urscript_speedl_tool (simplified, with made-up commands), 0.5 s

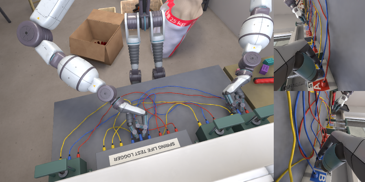R -29 777 283, 16 51 -84, 98 -2 18, 1, tips 21 43 153, 24 72 155, 9 56 80. L 467 775 401, 20 50 -84, 97 2 25, 1, tips 21 -43 153, 24 -73 155, 9 -56 79. Camera 828, -5 82 57, 100 6 0

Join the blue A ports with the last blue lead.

right: speedl(in_tool([-0.013, 0.002, 0.022, 0.01, 0.00, 0.01]), a=5)
right: rq_move(255)
right: set_thumb([0.000, 0.000, 0.000])
right: set_index([0.000, 0.000, 0.000])
right: set_middle([0.000, 0.000, 0.000])
left: speedl(in_tool([-0.011, 0.000, 0.021, 0.00, 0.00, 0.00]), a=5)
left: rq_move(255)
left: set_thumb([0.000, 0.000, 0.000])
left: set_index([0.000, 0.000, 0.000])
left: set_middle([0.000, 0.000, 0.000])
